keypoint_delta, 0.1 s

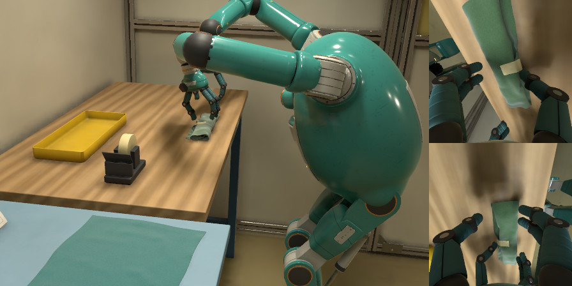R -11 426 1577, -1 100 -1, 98 1 -18, 60, tips 0 -39 145, 12 38 146, -12 38 146. L -22 454 1445, 28 96 -5, -82 26 50, 63, tips 0 42 146, 12 -38 147, -12 -38 147. Base. Camera 1364, 1 36 93, 100 -3 0

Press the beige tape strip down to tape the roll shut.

R500500500496499501504500499t500500500i500501500m500500500 L507498499478500502498504504t500503500i500496500m500495500 B500500500
